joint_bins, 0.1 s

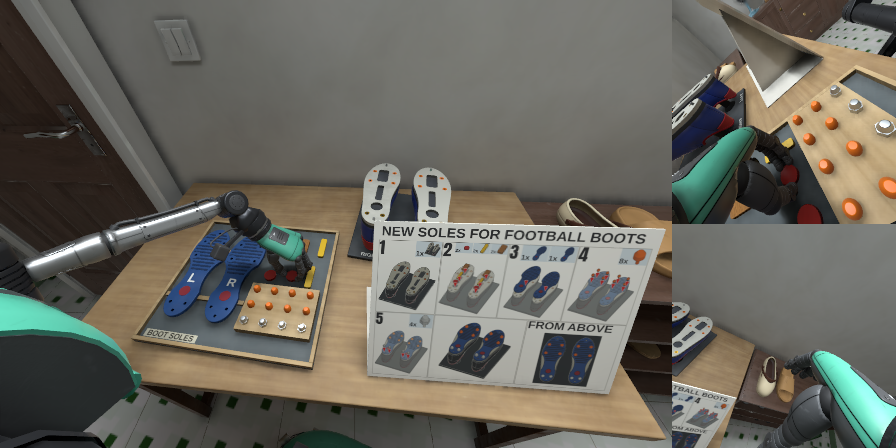R joints -2 128 36 88 117 -77 21, 480 -335 551, 0 0 -100, 100 0 0, 96, tips 15 -12 123, 21 106 124, 4 106 125, -13 107 122, -28 104 102. L joints 36 66 -49 96 101 -60 -68, 429 277 23, -1 2 -100, -19 98 3, 21, tips 15 -29 124, 24 -65 125, 6 -65 125, -10 -40 63, -21 -40 56. Torso joints 260. Base. Head 20 39. Camera 127 29 556, 66 27 -70, 34 -94 -4

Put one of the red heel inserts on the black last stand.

128 128 128 128 128 128 128 255 128 128 128 128 128 128 128 128 128 128 128 128 128 128 128 128 128 128 129 128 128 128 6 128 128 128 128 128 128 128 128 128 128 128 128 127 128 128 128 128 128 128 128 128
